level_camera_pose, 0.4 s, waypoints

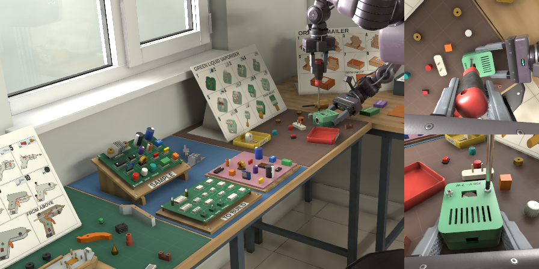R 441 721 1982, -81 45 -38, -42 1 91, 66. L 401 529 1997, 1 100 0, 99 -1 11, 33. Base. Camera 1478, -2 36 93, 100 6 0
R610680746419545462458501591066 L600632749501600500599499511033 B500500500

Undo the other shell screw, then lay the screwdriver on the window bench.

R610680746419545462457500590056 L599633748501600499553500585023
